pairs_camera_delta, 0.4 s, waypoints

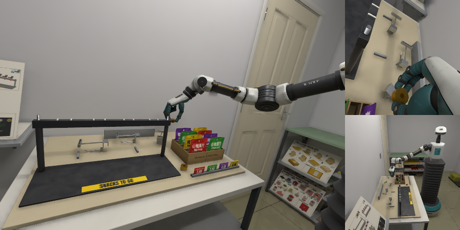R 4 23 806, -15 96 24, -98 -10 -18, 20, tips 15 29 124, 24 63 125, 5 66 125, -10 43 56, -22 42 51. Base. Camera 1230, 14 -96 -24

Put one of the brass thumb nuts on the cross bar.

position x=-11 y=-47 z=-72 rotation rx=+4.1 ry=-27.4 rz=-6.8 grip=-14 thumb thumb_x=+2 thumb_y=+18 thumb_z=-5 index index_x=-2 index_y=-9 index_z=-3 middle middle_x=+0 middle_y=-9 middle_z=-4 ring ring_x=+0 ring_y=+0 ring_z=+0 little little_x=+0 little_y=+0 little_z=+0 | base forward=+0 left=+0 turn_left=+0.0
